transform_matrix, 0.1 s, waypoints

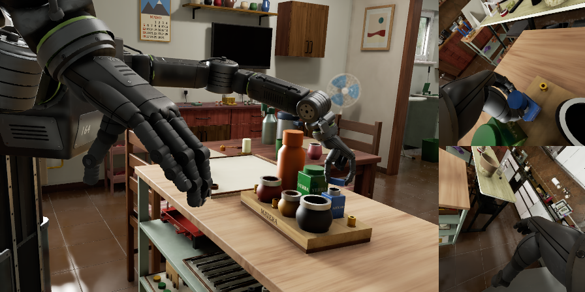R 355 -424 313, 2 1 -100, 98 -18 1, 81, tips 13 -17 100, 18 95 101, 3 95 102, -10 96 99, -24 93 82. L 661 243 137, -12 -13 -98, -97 -20 15, 33, tips 13 -15 104, 20 -61 105, 5 -60 105, -8 -36 47, -18 -35 42. Base. Camera 458 -749 426, -11 97 -21, 99 12 4
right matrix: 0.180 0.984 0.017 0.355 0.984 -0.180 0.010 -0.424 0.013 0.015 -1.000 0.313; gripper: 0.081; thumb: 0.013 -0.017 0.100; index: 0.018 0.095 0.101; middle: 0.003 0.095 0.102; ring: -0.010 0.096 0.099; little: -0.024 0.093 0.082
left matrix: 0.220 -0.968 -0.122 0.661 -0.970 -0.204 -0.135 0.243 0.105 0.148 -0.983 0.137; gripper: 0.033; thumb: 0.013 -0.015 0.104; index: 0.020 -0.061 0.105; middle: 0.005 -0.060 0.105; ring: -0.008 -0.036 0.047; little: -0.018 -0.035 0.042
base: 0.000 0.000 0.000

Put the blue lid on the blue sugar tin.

right matrix: 0.180 0.984 0.018 0.355 0.984 -0.180 0.010 -0.423 0.013 0.016 -1.000 0.313; gripper: 0.080; thumb: 0.013 -0.017 0.099; index: 0.018 0.095 0.100; middle: 0.003 0.096 0.102; ring: -0.010 0.095 0.099
left matrix: 0.229 -0.966 -0.119 0.658 -0.968 -0.213 -0.135 0.244 0.105 0.146 -0.984 0.132; gripper: 0.018; thumb: 0.014 -0.031 0.101; index: 0.019 -0.053 0.103; middle: 0.005 -0.052 0.103; ring: -0.008 -0.035 0.047; little: -0.018 -0.035 0.043
